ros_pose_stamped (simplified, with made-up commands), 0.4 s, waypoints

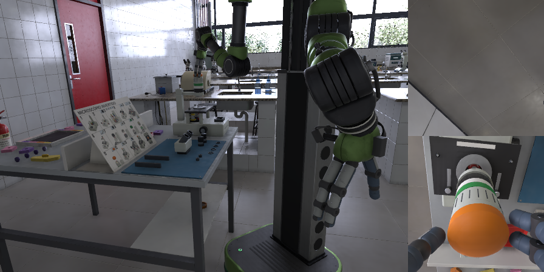R 86 -627 352, 18 -12 -98, 57 82 1, 60, tips 0 -38 145, 12 39 146, -12 39 146. L 443 593 176, 0 0 -100, -100 0 0, 126, tips 0 75 145, 12 -74 147, -12 -74 147. Base. Camera 889 856 438, -47 -84 -27, -87 50 -4
right_pose: {position: {x: 0.0857, y: -0.6269, z: 0.3521}, orientation: {x: 0.298, y: 0.949, z: -0.029, w: 0.103}}
right_gripper: {position: 0.0599}
right_thumb: {thumb_x: 0.0000, thumb_y: -0.0379, thumb_z: 0.1446}
right_index: {index_x: 0.0115, index_y: 0.0393, index_z: 0.1461}
right_middle: {middle_x: -0.0115, middle_y: 0.0391, middle_z: 0.1460}
left_pose: {position: {x: 0.4430, y: 0.5932, z: 0.1759}, orientation: {x: 0.707, y: -0.707, z: 0.000, w: 0.001}}
left_gripper: {position: 0.1261}
left_thumb: {thumb_x: 0.0000, thumb_y: 0.0752, thumb_z: 0.1454}
left_index: {index_x: 0.0115, index_y: -0.0741, index_z: 0.1465}
left_middle: {middle_x: -0.0115, middle_y: -0.0741, middle_z: 0.1465}
base: {forward: 0.0000, left: 0.0000, turn_left: 0.000}

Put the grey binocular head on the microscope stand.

right_pose: {position: {x: 0.0859, y: -0.6270, z: 0.3522}, orientation: {x: 0.298, y: 0.949, z: -0.029, w: 0.103}}
right_gripper: {position: 0.1247}
right_thumb: {thumb_x: 0.0000, thumb_y: -0.0732, thumb_z: 0.1454}
right_index: {index_x: 0.0115, index_y: 0.0702, index_z: 0.1470}
right_middle: {middle_x: -0.0115, middle_y: 0.0703, middle_z: 0.1469}
left_pose: {position: {x: 0.4432, y: 0.5935, z: 0.1755}, orientation: {x: 0.707, y: -0.707, z: 0.000, w: 0.002}}
base: {forward: 0.0001, left: 0.0001, turn_left: 0.000}
